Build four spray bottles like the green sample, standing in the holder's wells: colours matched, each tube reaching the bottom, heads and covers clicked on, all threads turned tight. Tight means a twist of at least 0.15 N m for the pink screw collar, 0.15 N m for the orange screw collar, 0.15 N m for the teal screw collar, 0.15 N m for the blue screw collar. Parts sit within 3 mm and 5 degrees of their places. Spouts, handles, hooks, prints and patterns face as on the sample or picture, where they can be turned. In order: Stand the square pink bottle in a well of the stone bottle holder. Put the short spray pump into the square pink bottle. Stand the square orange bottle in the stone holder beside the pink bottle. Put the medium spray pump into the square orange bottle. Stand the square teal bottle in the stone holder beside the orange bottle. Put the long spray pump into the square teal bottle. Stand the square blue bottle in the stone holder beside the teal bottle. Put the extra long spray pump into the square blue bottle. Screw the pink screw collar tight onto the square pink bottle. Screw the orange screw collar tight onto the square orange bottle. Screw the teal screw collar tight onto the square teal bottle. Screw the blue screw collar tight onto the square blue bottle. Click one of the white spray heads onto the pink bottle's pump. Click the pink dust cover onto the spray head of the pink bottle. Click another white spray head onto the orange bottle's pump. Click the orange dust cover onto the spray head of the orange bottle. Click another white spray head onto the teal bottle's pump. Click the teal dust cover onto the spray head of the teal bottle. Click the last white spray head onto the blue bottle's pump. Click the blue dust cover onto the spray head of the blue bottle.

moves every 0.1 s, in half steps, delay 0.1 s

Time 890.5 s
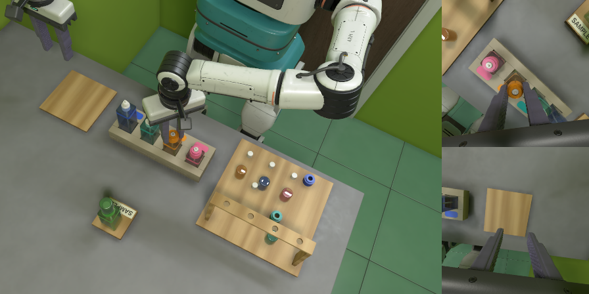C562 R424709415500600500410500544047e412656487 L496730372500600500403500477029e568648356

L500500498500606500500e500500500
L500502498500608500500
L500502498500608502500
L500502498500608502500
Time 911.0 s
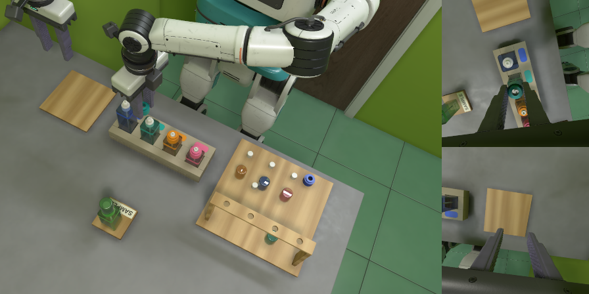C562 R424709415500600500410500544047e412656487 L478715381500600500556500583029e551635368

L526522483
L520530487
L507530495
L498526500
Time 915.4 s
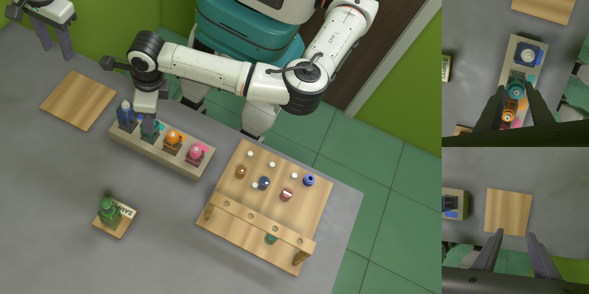C562 R424709415500600500410500544047e412656487 L482726379500600500504500600037e555654362

L500498500500454500500e502488500
L500500500500412500500
L500500502500394500500
L500500502500392500500
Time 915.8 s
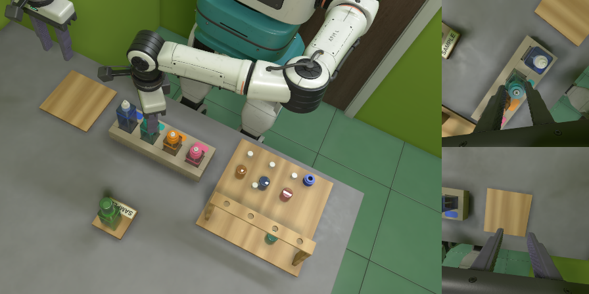C562 R424709415500600500410500544047e412656487 L482725379500600500461500592037e555652362

L500500500500392500500
L500500500500392500500
L498500500500392500500
L498500500500390502500
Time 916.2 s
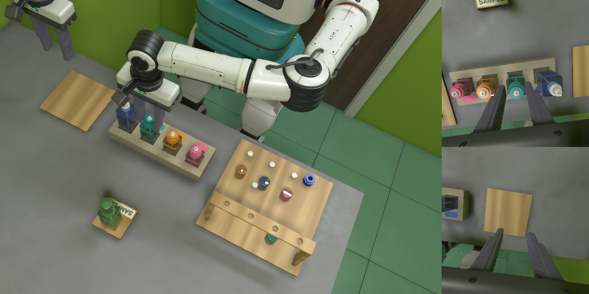C562 R424709415500600500410500544047e412656487 L482725379500600500406500534037e554651362

L500500500500390502500
L502500500500392500500
L500500500502392500500
L500500500502392500500
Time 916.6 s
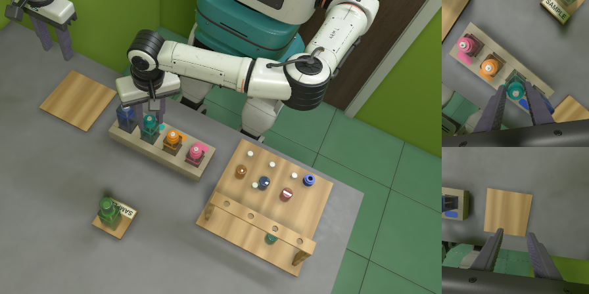C562 R424709415500600500410500544047e412656487 L482725379500600500412500453037e554650362

L500500500500392500500
L500500500500392500500e495486503
L500500500500392500500
L500500500500390500500
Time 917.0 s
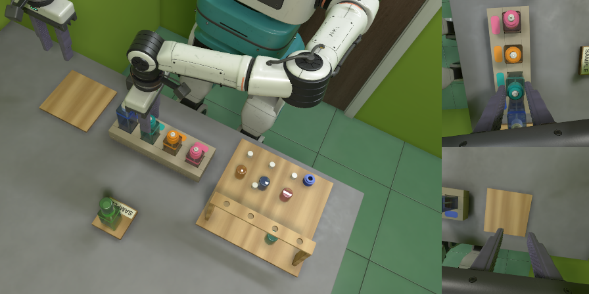C562 R424709415500600500410500544047e412656487 L482725379500600500484500401037e554648362

L500500502500390500500
L500500500500392500500
L500500498500392500500
L500500500500392500500
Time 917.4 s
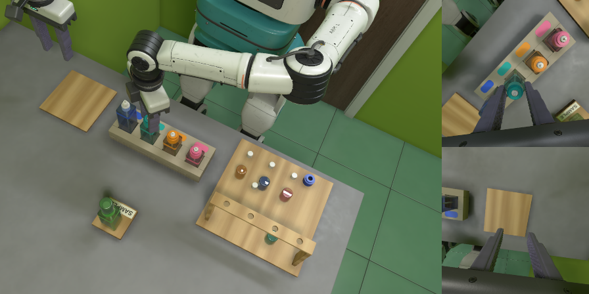C562 R424709415500600500410500544047e412656487 L482725379500600500562500422037e554646363

L500500500500392500500
L500500500500392500500
L500500500500390500500e497482506
L500500500500390500500
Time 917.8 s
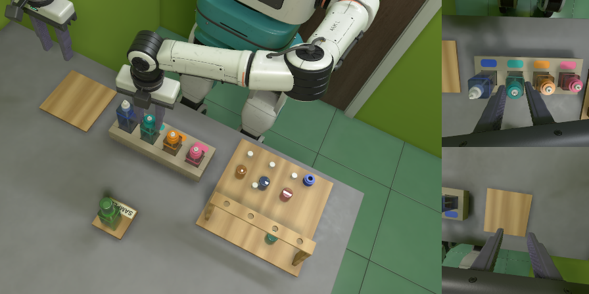C562 R424709415500600500410500544047e412656487 L482725379500600500598500482037e554645363

L500500500500392500500
L500500500500392500500
L500500500500392500500
L500500500500400500500
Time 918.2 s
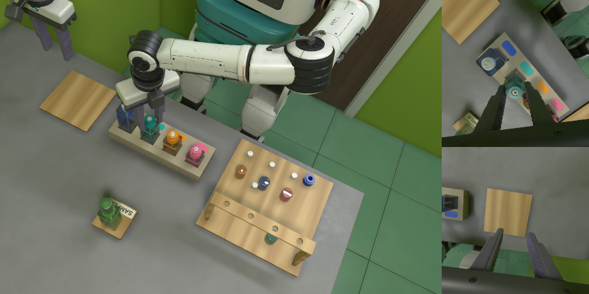C562 R424709415500600500410500544047e412656487 L482725379500600500573500568037e553640365

L500500500500438500500
L500500502502478500500
L500500500
L500500498500500500485
